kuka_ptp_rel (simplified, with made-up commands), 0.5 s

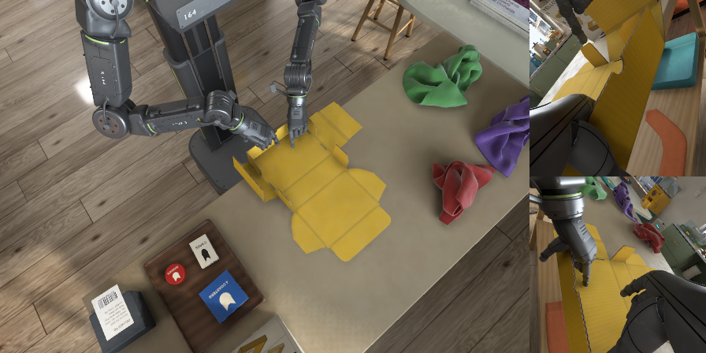R joints 7 32 -44 122 22 -66 12, 373 -59 107, 0 1 -100, 74 67 1, 61, tips 12 -10 103, 13 89 104, 5 37 62, -8 34 56, -18 33 50. L joints 3 33 -50 106 12 -44 18, 367 71 8, 4 -3 -100, -78 62 -5, 60, tips 13 10 103, 13 -90 103, 6 -36 62, -9 -34 56, -18 -33 50. Torso joints 831. Base. Camera 773 -297 944, -33 19 -92, 61 79 -6

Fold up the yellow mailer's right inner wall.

R: PTP_REL {A1 -2.77, A2 -3.32, A3 -1.60, A4 -12.62, A5 -4.75, A6 11.63, A7 -0.61}
R: GRIP(60.7)
L: PTP_REL {A1 -0.05, A2 -0.20, A3 0.18, A4 0.33, A5 -0.35, A6 -0.81, A7 0.33}
L: GRIP(44.7)
L: SET_thumb({thumb_x -0.3, thumb_y -2.3, thumb_z 0.1})
